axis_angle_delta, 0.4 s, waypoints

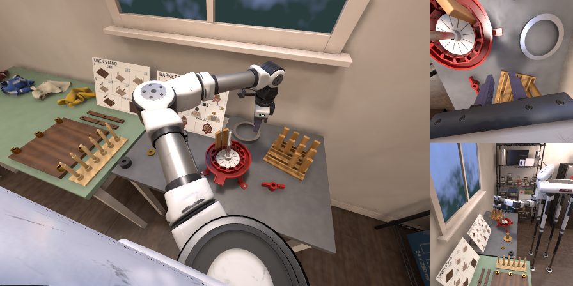R 761 21 217, 0 0 -100, 99 14 0, 30. Base. Camera 242 25 693, 60 21 -77, 33 -94 0

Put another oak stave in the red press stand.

position: 6.7 -12.6 -6.1; rotation: 0.00 -0.01 -1.00 25.0
